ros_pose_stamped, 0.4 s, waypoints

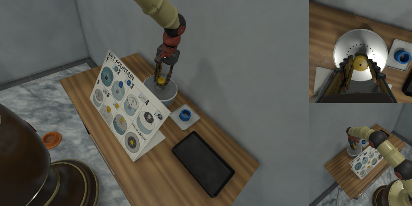R 728 -287 148, -1 1 -100, 0 -100 -1, 41. Base. Camera 190 -510 687, 56 25 -79, 54 -83 12
pose: {position: {x: 0.7278, y: -0.2868, z: 0.1480}, orientation: {x: -1.000, y: -0.002, z: 0.003, w: 0.003}}
gripper: {position: 0.0412}
base: {forward: 0.0000, left: 0.0000, turn_left: 0.000}

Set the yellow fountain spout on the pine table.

pose: {position: {x: 0.7310, y: -0.2742, z: 0.1911}, orientation: {x: -1.000, y: -0.002, z: 0.003, w: 0.003}}
gripper: {position: 0.0321}
base: {forward: 0.0003, left: 0.0000, turn_left: 0.000}
